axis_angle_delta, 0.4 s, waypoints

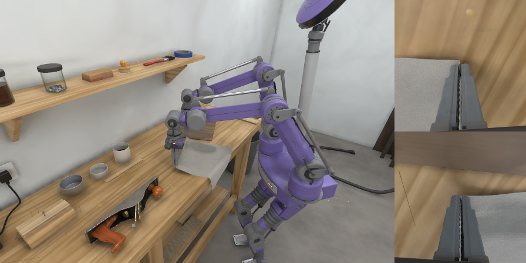R 445 -250 57, 0 0 -100, -94 34 0, 2. L 539 10 57, 0 0 -100, 94 -34 0, 2. Camera 602 847 735, -17 -84 -51, -98 18 3

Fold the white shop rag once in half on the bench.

right position: 2.1 -0.7 4.2; rotation: 0.88 0.36 0.31 0.4; gripper: 0.0
left position: 2.1 -0.7 4.2; rotation: -0.81 0.50 -0.29 0.4; gripper: 0.0
